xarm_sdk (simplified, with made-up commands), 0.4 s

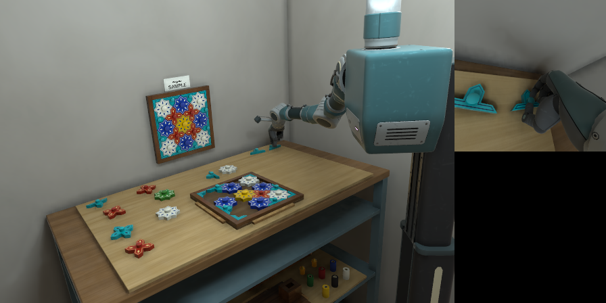R 302 -821 21, 0 0 -100, 18 -98 0, 4, tips 18 33 105, 18 60 107, 7 44 71, -10 40 64, -21 39 57. Base. Camera 292 830 580, 14 -93 -33, -99 -12 -8
arm.set_servo_cartesian([301.7, -821.4, 20.9, -180.0, -0.2, 10.5])
arm.set_gripper_position(37)
arm.move_thumb(17.5, 32.8, 105.4)
arm.move_index(18.2, 60.3, 106.9)
arm.move_middle(6.5, 43.6, 71.5)
arm.move_ring(-9.9, 40.1, 63.7)
arm.move_little(-21.1, 39.0, 57.2)
base.move(0.0, 0.0, 0.0)

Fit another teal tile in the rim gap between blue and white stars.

arm.set_servo_cartesian([301.8, -821.4, 23.1, -180.0, -0.2, 10.6])
arm.set_gripper_position(0)
arm.move_thumb(18.5, 38.6, 103.3)
arm.move_index(19.1, 54.5, 104.9)
arm.move_middle(6.3, 43.6, 69.3)
arm.move_ring(-9.9, 40.7, 61.3)
arm.move_little(-20.3, 40.0, 55.4)
base.move(0.1, 0.0, 0.0)
